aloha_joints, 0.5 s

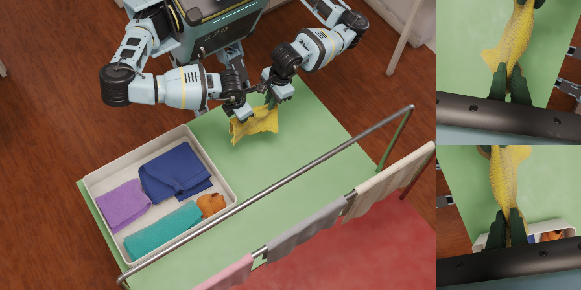R joints 138 43 -110 116 112 -70 -23, 429 -141 1038, -2 21 -98, 100 0 -2, 8. L joints 104 12 -70 100 86 -96 -4, 434 -42 1037, 0 -22 -97, -100 0 0, 9. Torso joints 443. Base. Camera 1148 -583 2372, -44 21 -87, 50 86 -4
[1.816, 0.206, -1.221, 1.741, 1.496, -1.682, -0.070, 0.08, 2.412, 0.744, -1.918, 2.021, 1.953, -1.216, -0.398, 0.07, 0.443, 0.000, 0.000, 0.000]

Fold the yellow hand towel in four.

[1.816, 0.206, -1.221, 1.741, 1.497, -1.683, -0.071, 0.05, 2.412, 0.744, -1.918, 2.021, 1.952, -1.216, -0.394, 0.04, 0.443, 0.000, -0.011, 0.000]
